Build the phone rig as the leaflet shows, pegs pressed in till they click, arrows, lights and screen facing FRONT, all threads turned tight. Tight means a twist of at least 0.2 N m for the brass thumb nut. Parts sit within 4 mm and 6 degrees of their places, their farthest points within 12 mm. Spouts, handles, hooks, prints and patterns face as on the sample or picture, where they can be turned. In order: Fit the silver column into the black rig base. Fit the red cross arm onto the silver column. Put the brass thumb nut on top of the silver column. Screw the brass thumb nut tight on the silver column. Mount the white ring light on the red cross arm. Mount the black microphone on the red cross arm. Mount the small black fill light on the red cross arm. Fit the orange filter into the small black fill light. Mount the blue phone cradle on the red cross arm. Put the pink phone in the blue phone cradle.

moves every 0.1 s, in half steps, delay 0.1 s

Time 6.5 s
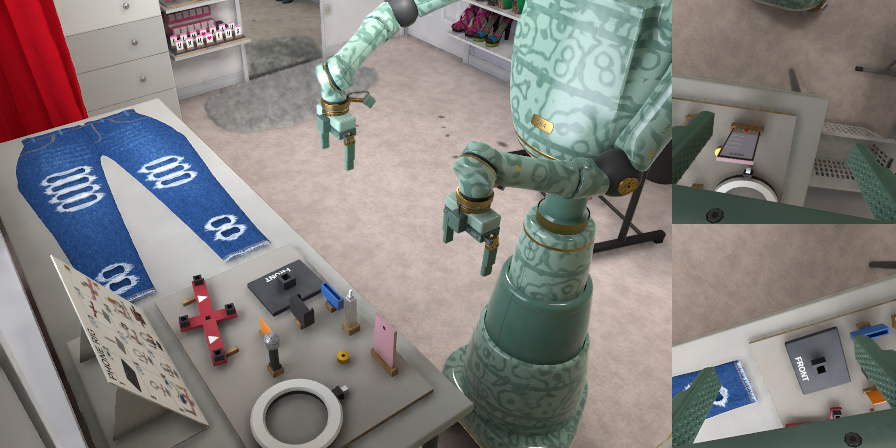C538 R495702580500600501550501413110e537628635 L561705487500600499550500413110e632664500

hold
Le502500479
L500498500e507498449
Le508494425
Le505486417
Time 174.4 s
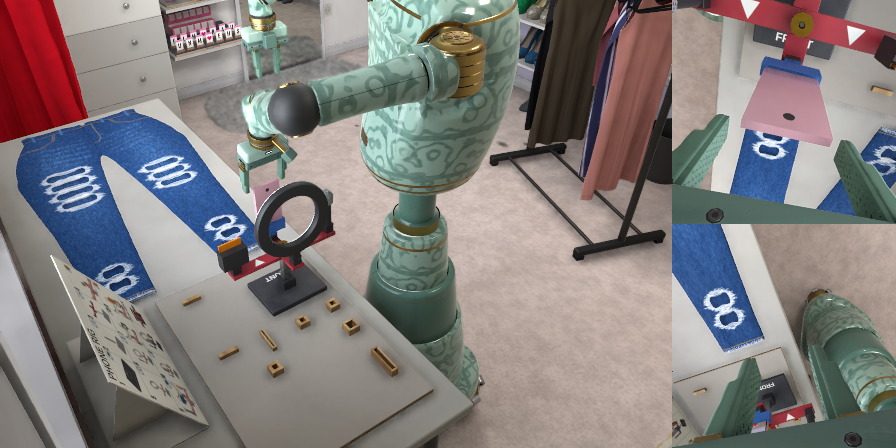C538 R450673639501600500589500546041e486612701 L451703557489598516419501442087e480619487

L525434504e503444494
L539440507500500500510e504446493
L542452507
L537466507
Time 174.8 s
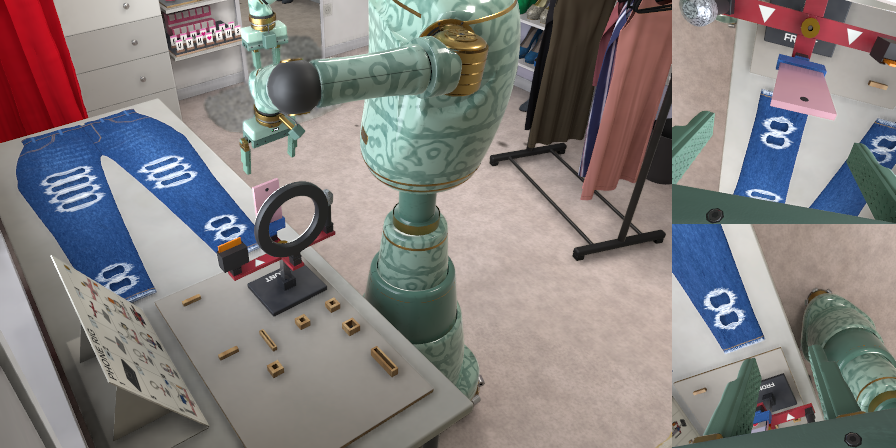C538 R450673639501600500589500546041e486612701 L458690559489598516419500442110e481608485

L521480505
hold
hold
hold
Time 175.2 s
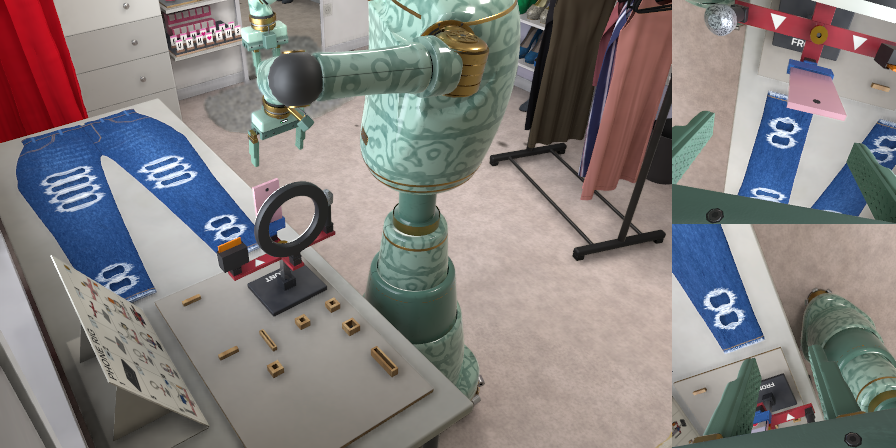C538 R450673639501600500589500546041e486612701 L461688559489598516419501442110e482606485

hold
hold
hold
hold
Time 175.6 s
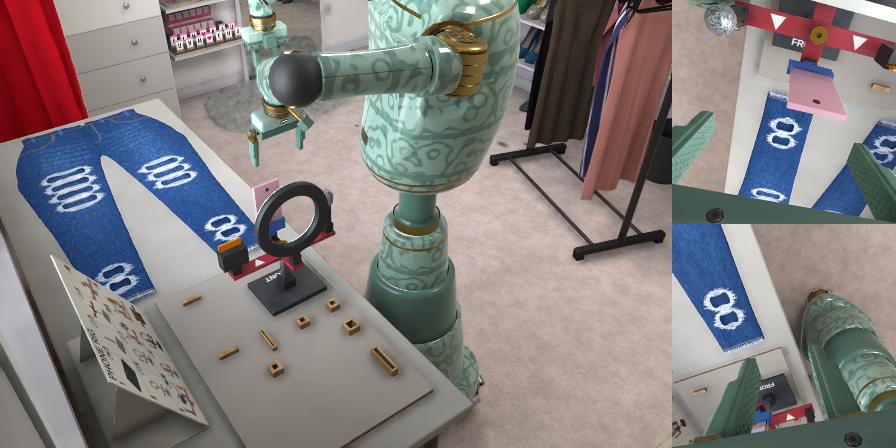C538 R450673639501600500589500546041e486612701 L461688559489598516419501442110e482606485

hold
hold
hold
hold
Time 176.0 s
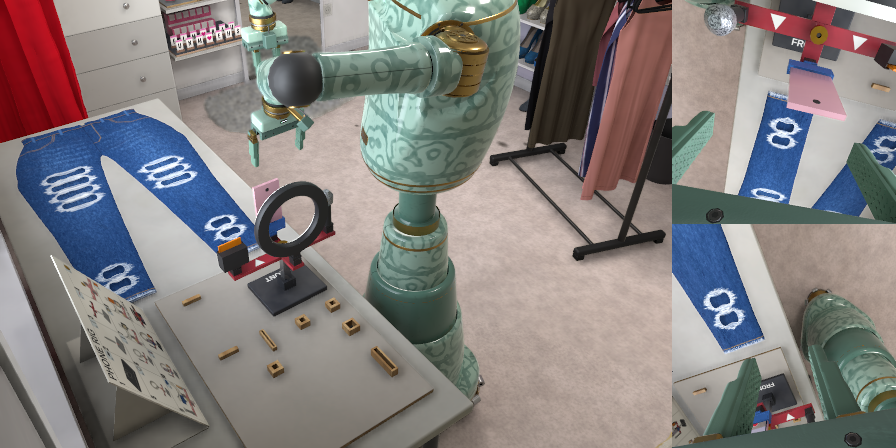C538 R450673639501600500589500546041e486612701 L461688559489598516419501442110e482606485

done
